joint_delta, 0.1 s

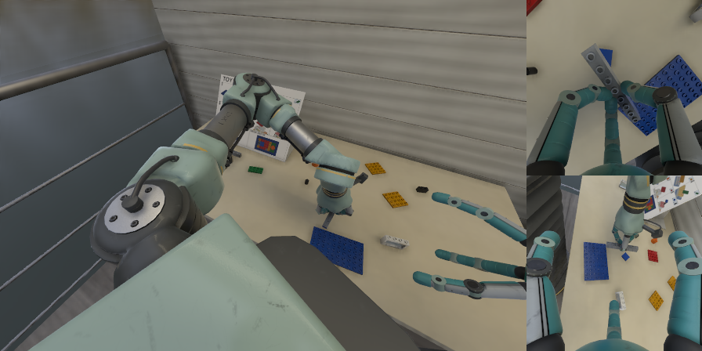R joints 53 41 -32 126 -104 93 -135, 387 -63 258, -4 82 -56, 100 3 -2, 142, tips 0 -82 147, 71 41 147, -71 41 147. L joints 92 38 -107 130 -145 89 -7, 438 129 77, 31 -7 -95, 17 -98 13, 9, tips 0 18 146, 6 -8 142, -5 -8 142. Torso joints 283. Base. Camera 78 58 576, 44 49 -75, 75 -67 0

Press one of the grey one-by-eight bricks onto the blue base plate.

R504499501499501502502500 L533469482464575458386491t500478488i486514488m515514488 T497 B500500500
